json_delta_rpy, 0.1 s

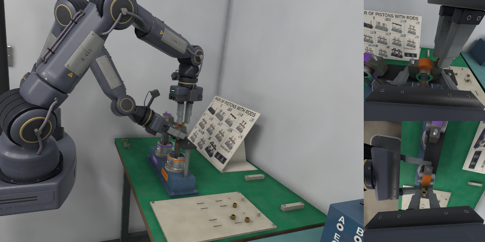R 529 -83 247, 0 0 -100, 97 23 0, 20. L 524 -54 195, 91 -2 -42, -2 -100 0, 74. Base. Camera 152 -910 484, 39 88 -25, 92 -38 10

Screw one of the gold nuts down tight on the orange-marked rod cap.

{"right": {"position": {"x": 0.4, "y": -0.2, "z": -0.4}, "rotation": {"roll": -0.1, "pitch": 0.0, "yaw": 12.3}}, "left": {"grip": 0.58}}
